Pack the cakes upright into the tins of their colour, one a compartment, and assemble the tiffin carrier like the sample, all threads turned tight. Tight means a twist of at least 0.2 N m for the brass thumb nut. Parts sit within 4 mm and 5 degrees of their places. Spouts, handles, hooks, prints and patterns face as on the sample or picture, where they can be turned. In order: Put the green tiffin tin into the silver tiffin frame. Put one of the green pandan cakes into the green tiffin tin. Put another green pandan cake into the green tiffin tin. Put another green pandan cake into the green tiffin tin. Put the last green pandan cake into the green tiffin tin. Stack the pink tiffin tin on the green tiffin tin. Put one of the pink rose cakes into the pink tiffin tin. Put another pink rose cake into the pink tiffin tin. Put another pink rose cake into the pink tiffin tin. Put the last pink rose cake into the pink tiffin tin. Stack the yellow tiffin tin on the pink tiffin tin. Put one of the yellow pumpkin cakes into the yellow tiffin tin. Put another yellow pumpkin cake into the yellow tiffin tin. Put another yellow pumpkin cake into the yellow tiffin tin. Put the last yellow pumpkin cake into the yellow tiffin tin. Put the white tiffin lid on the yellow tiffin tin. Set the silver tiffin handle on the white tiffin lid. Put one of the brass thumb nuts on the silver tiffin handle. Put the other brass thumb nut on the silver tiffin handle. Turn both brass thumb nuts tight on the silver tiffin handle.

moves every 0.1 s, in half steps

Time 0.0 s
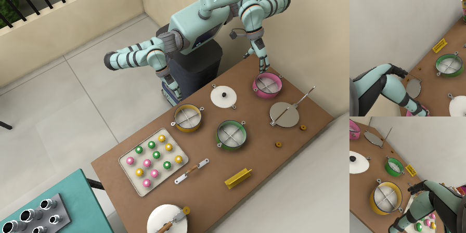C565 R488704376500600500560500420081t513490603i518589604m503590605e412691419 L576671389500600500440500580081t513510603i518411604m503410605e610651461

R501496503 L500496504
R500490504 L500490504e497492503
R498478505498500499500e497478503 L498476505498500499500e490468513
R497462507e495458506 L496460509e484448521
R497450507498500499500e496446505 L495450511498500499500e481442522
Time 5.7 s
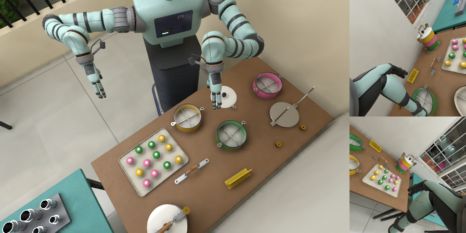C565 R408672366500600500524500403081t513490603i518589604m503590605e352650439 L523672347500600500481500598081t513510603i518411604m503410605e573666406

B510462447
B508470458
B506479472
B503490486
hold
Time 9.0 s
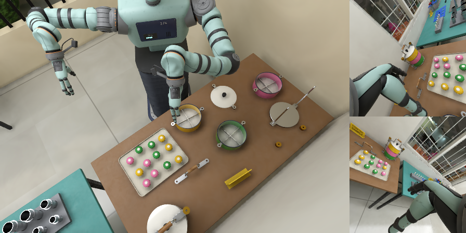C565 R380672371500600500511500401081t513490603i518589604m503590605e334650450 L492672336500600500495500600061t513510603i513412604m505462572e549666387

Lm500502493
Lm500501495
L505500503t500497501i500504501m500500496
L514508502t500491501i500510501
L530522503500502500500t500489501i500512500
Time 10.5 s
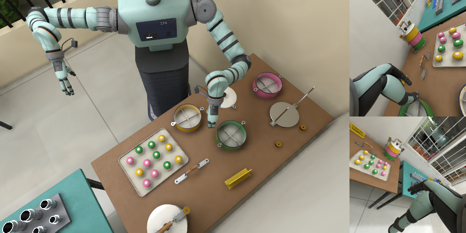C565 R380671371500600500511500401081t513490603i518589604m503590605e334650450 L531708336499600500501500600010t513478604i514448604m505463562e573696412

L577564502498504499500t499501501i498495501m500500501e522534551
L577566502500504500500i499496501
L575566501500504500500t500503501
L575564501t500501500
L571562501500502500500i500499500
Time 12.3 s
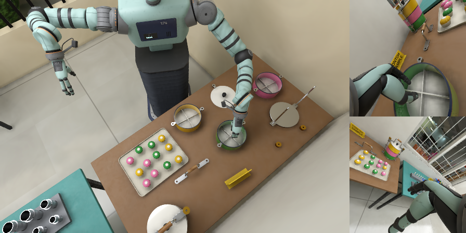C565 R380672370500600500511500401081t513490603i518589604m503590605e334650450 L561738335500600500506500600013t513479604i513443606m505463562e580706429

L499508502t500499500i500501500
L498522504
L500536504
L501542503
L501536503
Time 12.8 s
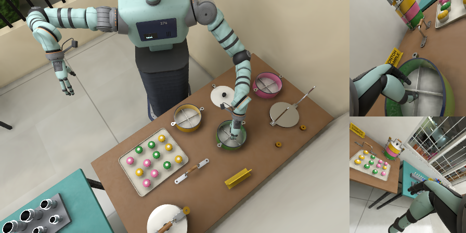C565 R380672371500600500511500401081t513490603i518589604m503590605e334650450 L561746335500600500506500600012t513478604i513444606m505463562e578708430

L501526503t500497500i500503500
L499514502t500495500i500506500
hold
L501500503t500495500i501506500
Lt500496500i501506500
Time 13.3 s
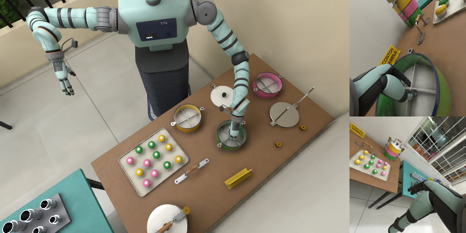C565 R380672370500600500511500401081t513490603i518589604m503590605e334650450 L561750335500600500506500600004t513473605i513450606m505463562e577710431

Lt500496500i501506500
Lt500499499i500502499
Lt500495499i501505498
Lt500491497i501509496m500500497
L502494501t500494498i501506498
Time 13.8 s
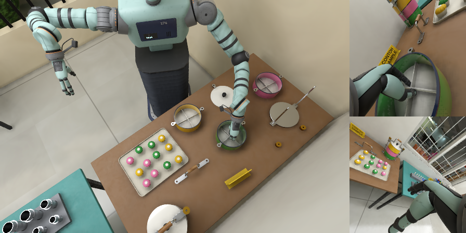C565 R380672370500600500511500401081t513490603i518589604m503590605e334650450 L561750335500600500506500600000t513471604i514453605m505463561e577710431

L504482502t500496499i501504499
L505464504m500500497
L518438509
L529418514500502500500t501495498
L536406517t501494498i501506498m500500498
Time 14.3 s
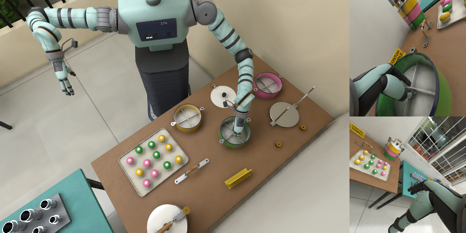C565 R380672370500600500511500401081t513490603i518589604m503590605e334650450 L565738337500600500507500600000t513471604i514453606m505463557e582705432

L539404516500502500500t501493498i501507497m500500498
L539402516500502500500t501492498i501508497m500500498e529456499
L539402516502504501500t501491497i501509496m500500498
L541404517t501490496i501510496
L544406519500502500500t501490497m500499498
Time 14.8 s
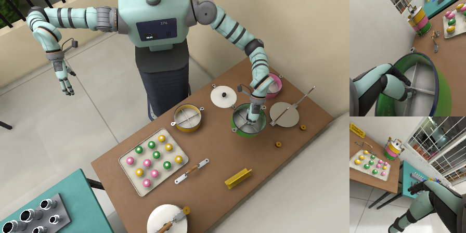C565 R380672370500600500511500401081t513490603i518589604m503590605e334650450 L576712341499600500509500600000t513470604i514454605m505463554e591692433

L554414522
L565422527500502500500
L572436530500504500500
L581452535e516474521
L589468536500502500500
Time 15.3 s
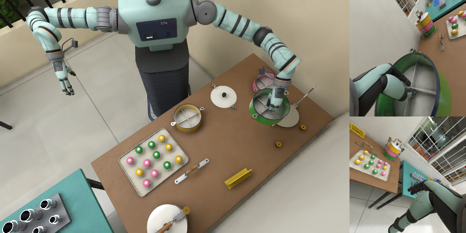C565 R381672371500600500511500401081t513490603i518589604m503590605e334650450 L594694349499600500512500599000t513470604i514454605m505462553e598680438

L591482537500502500500
L593490538501502498500
L594496541501502498500
L594496541
L593498538501502498500
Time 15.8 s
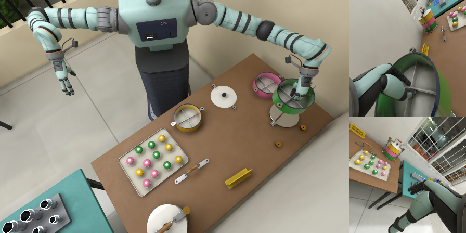C565 R381671371500600500511500401081t513490603i518589604m503590605e334650450 L621692359499600500514501599000t513470604i514454605m505462553e601676443

L591502537501502498500
L583512535501502498500
L553544523
L522572510
L505562504
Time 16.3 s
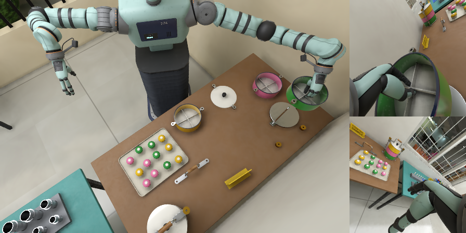C565 R381671371500600500511500401081t513490603i518589604m503590605e334650450 L639702366499600500516500599000t513470604i514454605m505462553e600676442

L498538504
L496516503
hold
hold
hold
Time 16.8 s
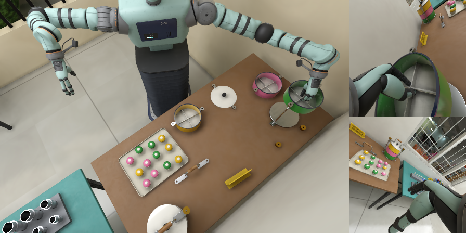C565 R381671371500600500511500401081t513490603i518589604m503590605e334650450 L639708366500600500516500599000t513470604i514454605m505462553e600679443

hold
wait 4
L496494503t502490496i502509497
hold
hold
L497498501499496502500
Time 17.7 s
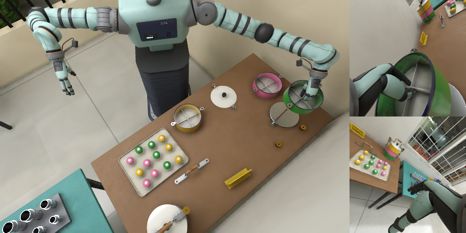C565 R381671371500600500511500401081t513490603i518589604m503590605e334650450 L639707366499600500515500599000t513469604i515453605m505462553e600679443

L496502503499494502500
L497504505498494499500
L500504504498492499500
L498504504
L496506503
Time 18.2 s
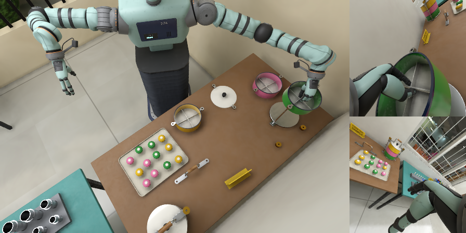C565 R381671371500600500511500401081t513490603i518589604m503590605e334650450 L638710366499600499510501600000t513469604i515453605m505462553e600681445

L499506502
L499504502
hold
hold
hold
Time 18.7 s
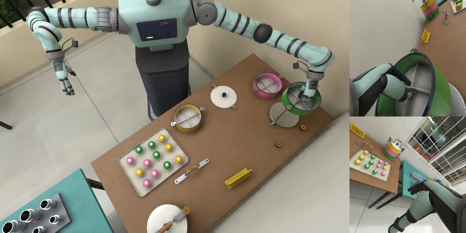C565 R381671371500600500511500401081t513490603i518589604m503590605e334650450 L639711366499600499510501600000t513470604i515453605m505462553e599682445

hold
L497486501498500499500e497504496
L498476504496498500500
L498476504489498499500
L498480504486496498500
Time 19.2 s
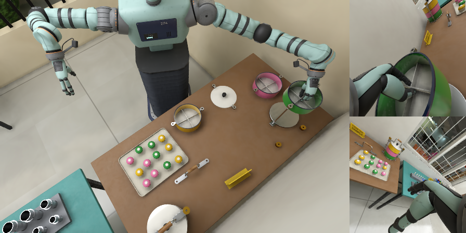C565 R381671370500600500511500401081t513490603i518589604m503590605e334650450 L639708366500600494508506599000t513470604i515453605m505462553e599683447

L498486504490498497500
hold
hold
hold
hold
hold
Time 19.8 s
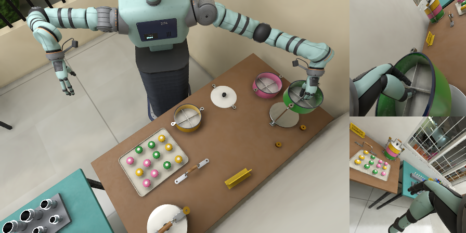C565 R381671370500600500511500401081t513490603i518589604m503590605e334650450 L639707366501600491508509599000t513470604i515453605m505462553e599684448

L498502504
L498508504499498502500
L499508502t502491497
L499508502500500500500
L499506502
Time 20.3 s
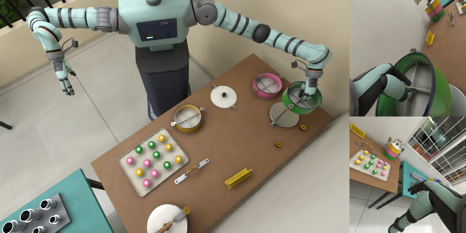C565 R381671370500600500511500401081t513490603i518589604m503590605e334650450 L639710366500600491507509599000t514470604i515453605m505462553e599685449

L499504502
hold
hold
hold
L496508503
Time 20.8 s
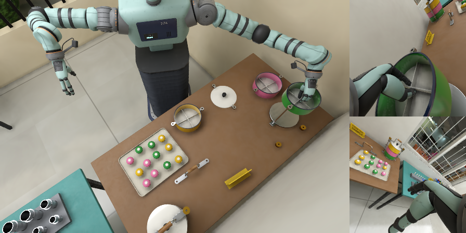C565 R381671371500600500511500401081t513490603i518589604m503590605e334650450 L639711366500600491507509599000t514470604i515453605m505462553e599686449

L496526503
L499546502
L499562502
L499570502
L499572502
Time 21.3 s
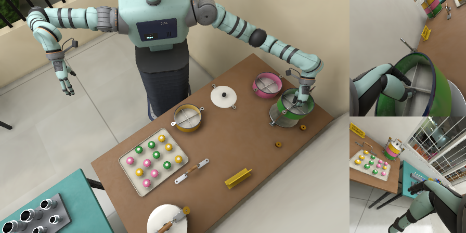C565 R381671370500600500511500401081t513490603i518589604m503590605e334650450 L639727366500600491507509599000t514470604i515453605m505462553e596693448

L497572501
L497570501
L499558502
L498544504
L496530503
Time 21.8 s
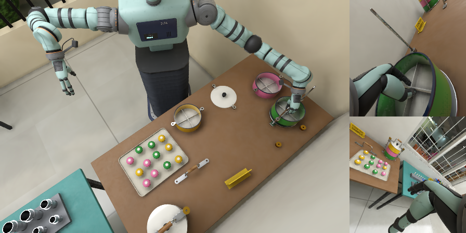C565 R381671370500600500511500401081t513490603i518589604m503590605e334650450 L639745366500600491507509599000t514470604i515453605m505462553e592699444

L499514502
L499504502
hold
hold
L493496501
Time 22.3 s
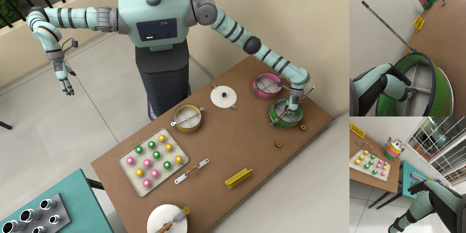C565 R381671371500600500511500401081t513490603i518589604m503590605e334650450 L639748366500600491507509599000t514470604i515453605m505462553e591700444

L484496501
L475496501
L467496500
L462496500t504491497
L461494499
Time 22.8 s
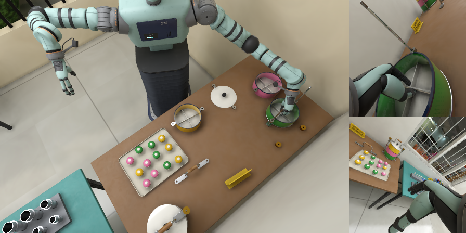C565 R381671371500600500511500401081t513490603i518589604m503590605e334650450 L632748366500600491507509599000t513470604i515453605m505462553e590703449

L461496497
L465496499
L473496500
L480496499
L488496501
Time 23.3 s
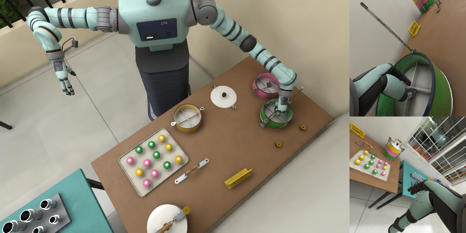C565 R381671371500600500511500401081t513490603i518589604m503590605e334650450 L624748365500600491507509599000t514470604i515453605m505462553e589706453

hold
hold
hold
hold
hold
hold
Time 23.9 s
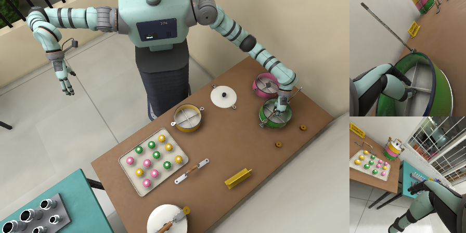C565 R381671371500600500511500401081t513490603i518589604m503590605e334650450 L624748365500600491507509599000t514470604i515453605m505462553e589706454

L502496501
hold
hold
hold
L491496496
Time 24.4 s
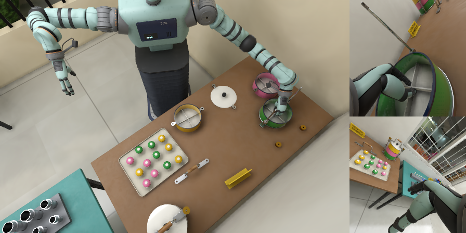C565 R381671371500600500511500401081t513490603i518589604m503590605e334650450 L624748365500600491507509599000t515470604i515453605m505462553e589706453

L481496489
L466496479
L449496469
L438496459
L433496454
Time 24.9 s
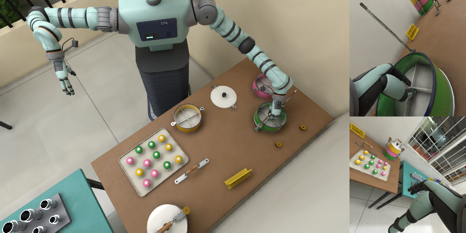C565 R381671371500600500511500401081t513490603i518589604m503590605e334650450 L614748358500600491507509599000t514470604i515454605m505462553e587708451

L431496454
L433496454e475516468
L436496454
L437496452
L438496448
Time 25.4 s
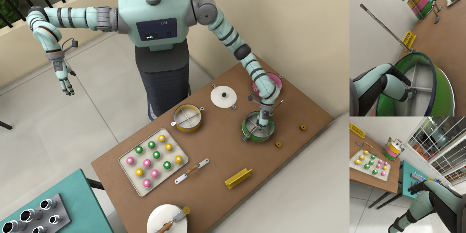C565 R381671371500600500511500401081t513490603i518589604m503590605e334650450 L596748345500600491507509599000t515470604i515454605m505462553e581711442

L442496445
L444496442
L445496443
L452496448t501491497
L458496453
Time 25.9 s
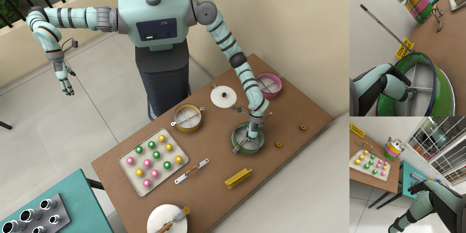C565 R380672370500600500511500401081t513490603i518589604m503590605e334650450 L581748329500600491507509599000t515471604i515454605m505462553e574711428

L469496467
L482496482
L491496491
L498498499t501493498i500506498
L501498503t500497499i500502499
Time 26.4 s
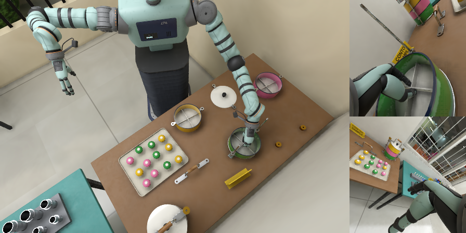C565 R381671371500600500511500401081t513490603i518589604m503590605e334650450 L576748324500600491507509599000t514471604i514454605m505462553e571710423

L501496503t500501500i500499500
Lt500502500
Lt500502500i500498500
Lt500502500i500498500
L501496503t500506500i500492500m500500501
Lt499506500i499492500m500499503
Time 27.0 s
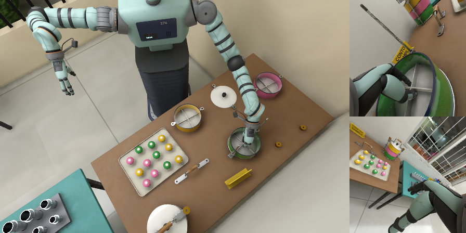C565 R380672370500600500511500401081t513490603i518589604m503590605e334650450 L577748324500600491507509599006t514475604i514450605m505462553e571710423

Lt499504500m500501506
Lt499501500i499497500m500500505
L501488503
L501472503m500500502
L493446501m500500502
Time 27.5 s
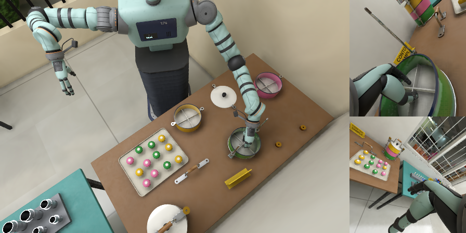C565 R380672370500600500511500401081t513490603i518589604m503590605e334650450 L577745324500600491507509599013t513479604i513444605m505462559e571710423

L481420502
L460416505502500501500t500506500i500493500m500500502
L430430506t500512500i500488500
L408454507504498500500i500489500e474510481
L399480507m500501501e461518479
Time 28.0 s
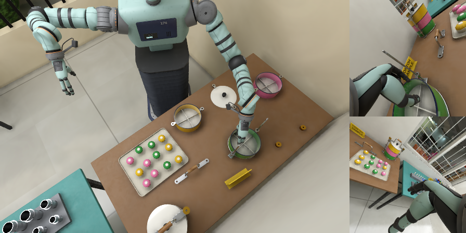C565 R380672371500600500511500401081t513490603i518589604m503590605e334650450 L562727325500600492506508599027t513487604i513434605m505463562e570708420

L395496507504498502500
L393500506
L394502509502500501500
L394504509504500500500
L394504509504498500500
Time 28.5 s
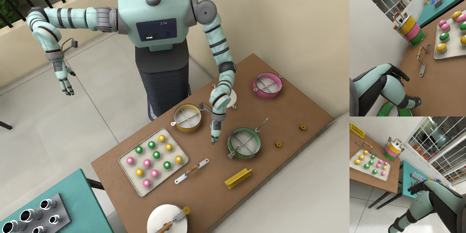C565 R380672371500600500511500401081t513490603i518589604m503590605e334650450 L532728327500600495505505600030t513490604i513431605m505464562e557713415

L393504506504498502500
L393504506
L394504509502500501500
L395502510504498500500e445492476
L398502509e457482470
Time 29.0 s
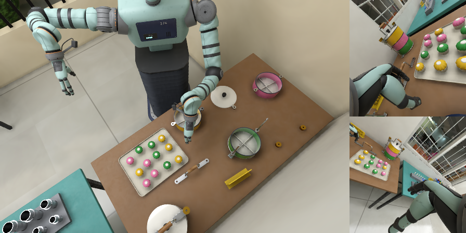C565 R380672370500600500511500401081t513490603i518589604m503590605e334650450 L501730328500600499503501600030t513490604i513431605m505464562e540714409

L417502507502500501500e472478471
L442500505e487476476
L470498503501500503500e497482483
Le500492491
L501498503
